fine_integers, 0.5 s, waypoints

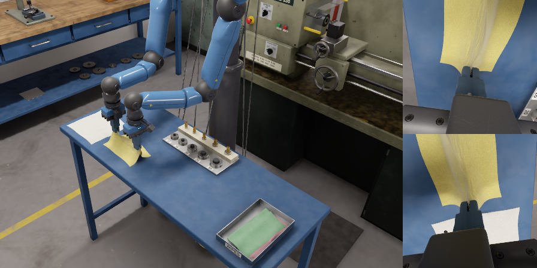R 521 -64 71, 0 0 -100, 100 3 0, 2. L 516 102 71, 0 0 -100, -100 -3 0, 2. Base. Camera 1226 1278 1141, -54 -59 -59, -75 66 3
52140,-6358,7070,-21872,-22538,2,191,51648,10193,7106,22524,-21885,-39,196,0,0,0

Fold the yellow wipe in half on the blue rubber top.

55259,-6269,11290,-21876,-22534,16,0,54758,10227,11242,22516,-21883,-62,0,2,19,3
